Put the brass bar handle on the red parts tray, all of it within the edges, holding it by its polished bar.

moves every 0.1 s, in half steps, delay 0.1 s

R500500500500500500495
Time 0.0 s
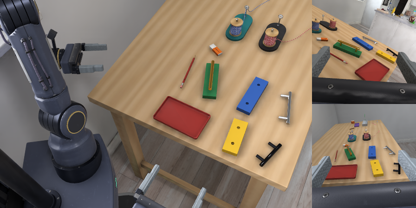C555 R498681318548507587587501452110e422618246 L440691427600507504505477403110e405617399

R507502510
R522508526496498501489
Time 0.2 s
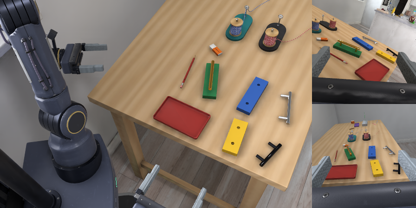C555 R498681318548507587587501451110e423618246 L440691427600507504505477403110e405617399

R539514551492494503500 L499498498
R555520572490492503494
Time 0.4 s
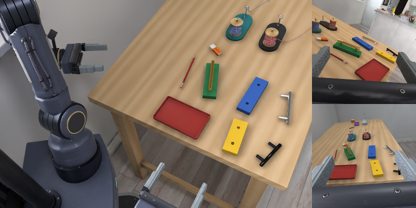C555 R501682321547509588588501452099e426618246 L440691427600507504505477403110e405617399

R561526587486490505500
R560530592482488506495
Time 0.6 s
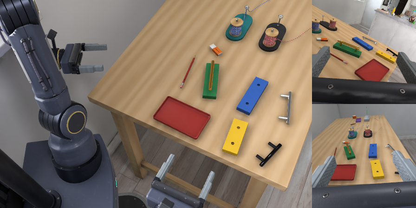C555 R507684329544513589589500455093e435619247 L440691427600507504505477403110e405617398

R555530596480486507500 L500500500
R551532597479486505494
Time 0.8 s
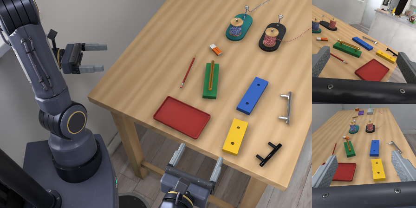C555 R513688339540520590591499460088e445620250 L440691427600507504505477403110e405617398

R546532600478486506500
R544534601478486506495
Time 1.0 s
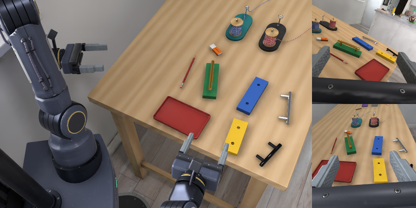C555 R519691349534527590594499465082e454622254 L440691427600507504505477403110e405617399

R536532600478486506500
R533536602478486506494
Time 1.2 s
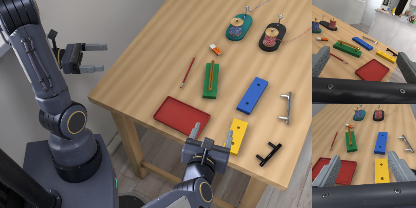C555 R523695360529535589595499470077e462625261 L440691427600507504506477403110e405617399

R528536606479486505500
R521538606482488506495
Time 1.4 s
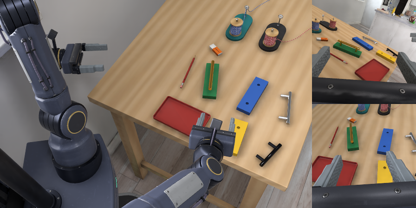C555 R526699371523543587597499475071e469628269 L440691427600507504506477403110e405617399

R515538608484490505500
R509538605486492505494
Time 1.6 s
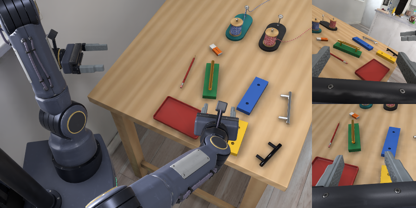C555 R528703382518549586598499480066e473631280 L440691427600507504506477403110e405617398

R504538604490494503500
R499540607496498501495
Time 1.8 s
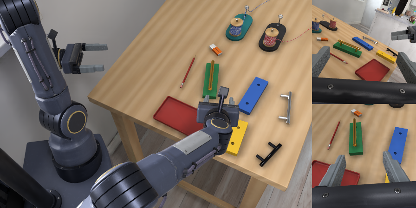C555 R529707393515553584598500483060e475634292 L440691427600507504506477403110e405617398

R494542604
R493546602
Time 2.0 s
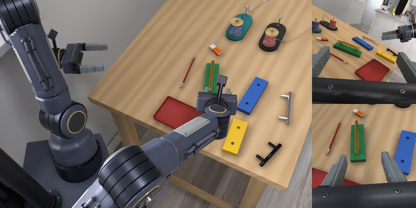C555 R529711404514554583599500483055e476639302 L440691427600507504506477403110e405617398

R489550597
R489552590
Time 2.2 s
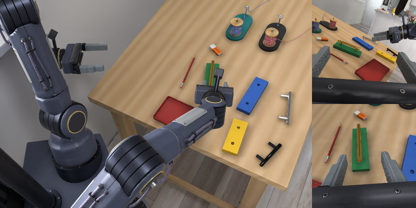C555 R528716415514554583599500483055e477645311 L440691427600507504506477403110e405617398

R492546568
R498532541
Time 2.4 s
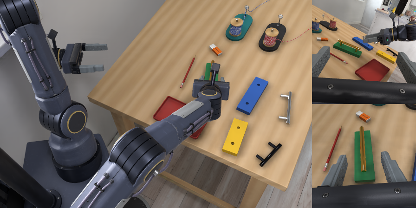C555 R527722424514554583599500483055e477652319 L440691427600507504506477403110e405617398

R501518519 L498498497
hold
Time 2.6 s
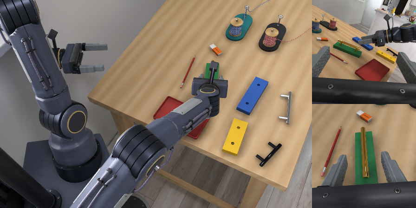C555 R527725428514554583599500483055e477656323 L440691427600507504505477403110e405617398

R499498498500500500500
hold
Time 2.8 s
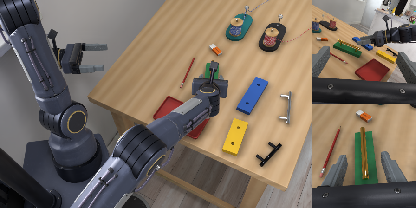C555 R528726428514554583599500483055e477658324 L440691427600507504505477403110e405617398

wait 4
R498496497
R496496495
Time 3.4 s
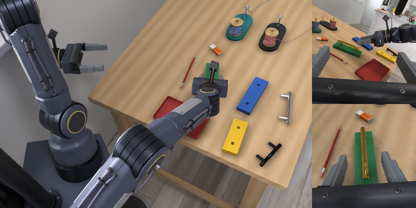C555 R527725428514554583599500483055e477657324 L440691427600507504505477403110e405617399

hold
hold
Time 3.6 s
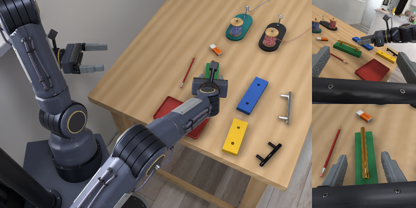C555 R527725428514554583599500483055e477657324 L440691427600507504505477403110e405617399

R500498500
R500506507
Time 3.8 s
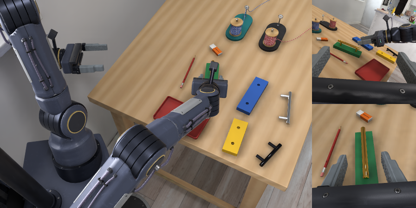C555 R527725428514554583599500483055e477657324 L440691427600507504505477403110e405617399

R502514516
R502526530
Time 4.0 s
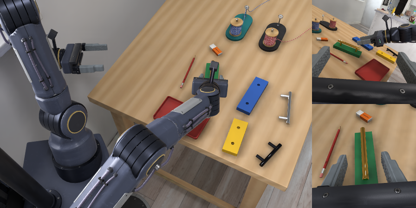C555 R528726429514554583599500483055e477658324 L440691427600507504505477403110e405617399

R504534539
R503540545
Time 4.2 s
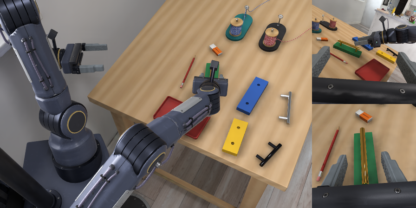C555 R528729432514554583599500483055e477661327 L440691427600507504505477403110e405617399

R506538542502500499500
R505530534
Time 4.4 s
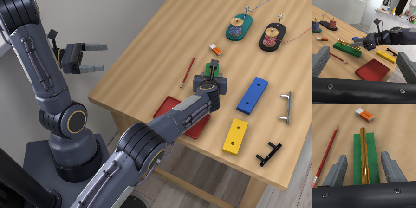C555 R529734437514554583599500483055e476668331 L440691427600507504505477403110e405617398

R503522525502500499485
R502512516
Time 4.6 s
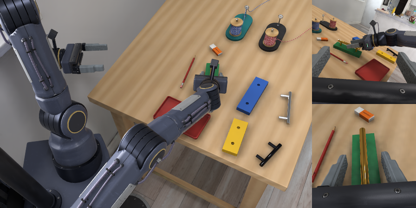C555 R529737441514554583599500483055e476674335 L440691427600507504505477403110e405617398

R501506509
hold
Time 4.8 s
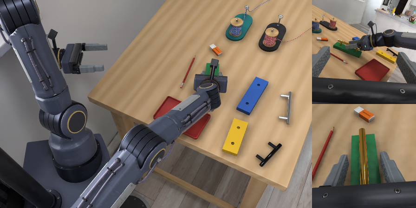C555 R530738442514553583599500483044e476678336 L440691427600507504505477403110e405617398

hold
hold
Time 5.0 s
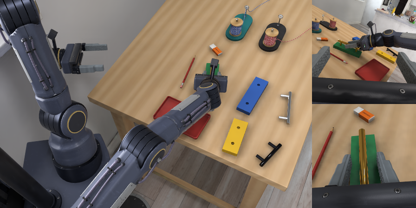C555 R530738443514553583599500483040e475679337 L440691427600507504505477403110e405617398

R498498497500500500460
hold
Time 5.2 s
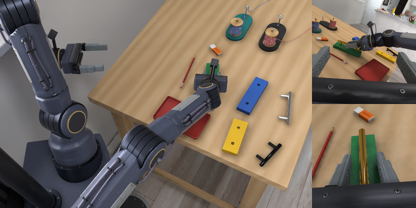C555 R530738443514553583599500483034e475679337 L440691427600507504505477403110e405617398

hold
hold
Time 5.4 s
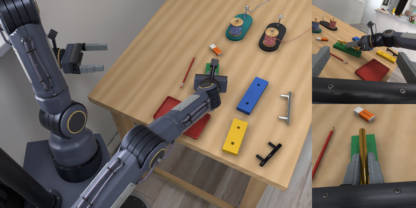C555 R530738443514554583599500483012e475679337 L440691427600507504505477403110e405617398

R499498498
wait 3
R499490498
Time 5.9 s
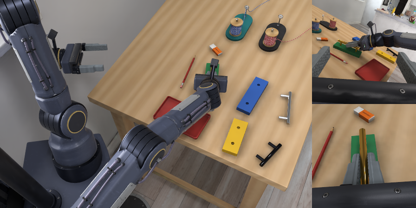C555 R530738443514554583599500483012e475679337 L440691427600507504505477403110e405617398

R498482497
R494460495500498500500
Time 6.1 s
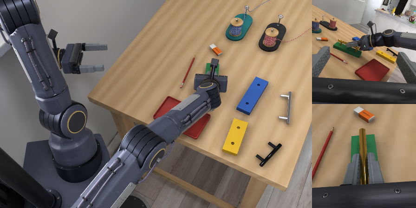C555 R530738443514554583599500483012e475679337 L440691427600507504505477403110e405617398

R488444487500492500500
R475436469500480500500
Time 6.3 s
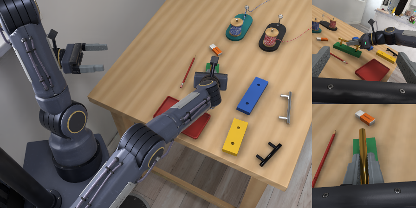C555 R529734442513554583599500484012e475676336 L440691427600507504505477403110e405617398

R460442452500468500500
R454458444500462500500e515450459
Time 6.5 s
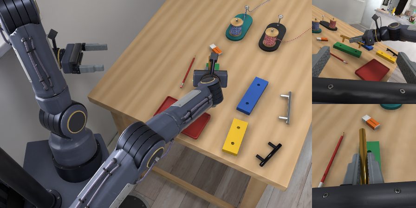C555 R526727439506554584600500493012e475671334 L440691427600507504505477403110e405617398

R453472445500458500500
R454484447500458500500
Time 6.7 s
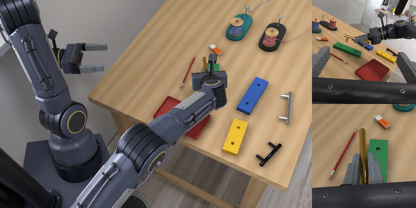C555 R522724433495554584600500506012e477665329 L440691427600507504505477403110e405617398

R454488447500458500500
R457494447501460502500
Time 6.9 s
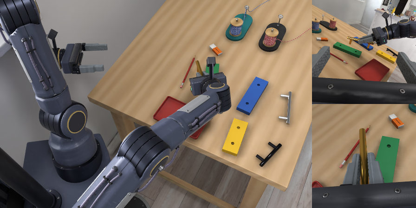C555 R517722428483554582598499521012e479662326 L440691427600507504505477403110e405617399

R457498447501458502500
R457502447500458500500
